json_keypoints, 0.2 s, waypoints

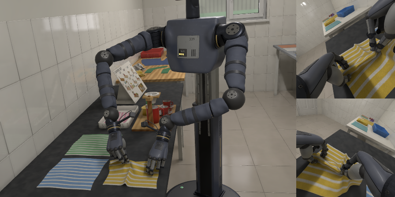R 578 -103 59, -11 25 -96, 88 48 3, 0, tips 16 39 126, 24 47 125, 7 51 127, -10 43 56, -22 41 51. L 538 9 17, 11 -19 -98, -95 -31 -5, 21, tips 15 -30 124, 23 -65 125, 6 -66 125, -10 -40 66, -22 -39 60. Base. Camera 1423 658 706, -77 -55 -31, -56 83 -8
{"right": {"points": [591.2, -133.4, 174.7, 569.2, -107.9, 59.1, 586.7, -98.3, 59.6], "thumb": [15.7, 39.0, 125.7], "index": [23.6, 47.3, 124.7], "middle": [6.9, 50.5, 126.8], "ring": [-9.7, 42.6, 55.7], "little": [-21.6, 41.4, 50.9]}, "left": {"points": [524.4, 30.9, 133.9, 518.3, 2.3, 15.7, 557.4, 14.8, 17.8], "thumb": [15.3, -29.8, 123.8], "index": [23.4, -65.4, 125.1], "middle": [6.4, -66.5, 124.8], "ring": [-9.8, -40.4, 66.1], "little": [-21.6, -39.2, 59.9]}, "base": [0.0, 0.0, 0.000]}

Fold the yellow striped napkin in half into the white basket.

{"right": {"points": [591.1, -133.5, 174.8, 569.1, -108.0, 59.2, 586.7, -98.4, 59.7], "thumb": [19.1, 76.5, 107.0], "index": [18.5, 32.7, 118.1], "middle": [3.8, 32.2, 114.9], "ring": [-9.8, 42.9, 55.4], "little": [-21.3, 41.4, 51.0]}, "left": {"points": [524.3, 30.4, 133.9, 520.0, 2.4, 16.0, 554.4, 13.3, 17.6], "thumb": [15.3, -31.0, 124.4], "index": [23.4, -62.5, 125.1], "middle": [6.4, -62.4, 124.8], "ring": [-9.9, -40.4, 66.2], "little": [-21.5, -39.4, 60.0]}}
